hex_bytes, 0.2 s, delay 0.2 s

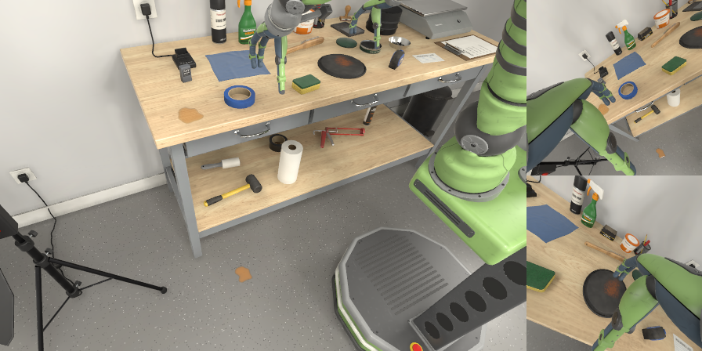R 398 467 1131, 0 100 0, -44 0 90, 118, tips 15 -28 141, 23 110 144, 6 110 144. L 38 398 705, 0 100 0, 44 0 -90, 118, tips 15 25 142, 23 -108 144, 6 -109 144. Camera 1545, 4 74 68, 100 -6 0

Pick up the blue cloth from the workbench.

8018008008008008000008008008008008008008008008008BF5D388C80A7F67B31257FF83C7F08007C17F78007E5800
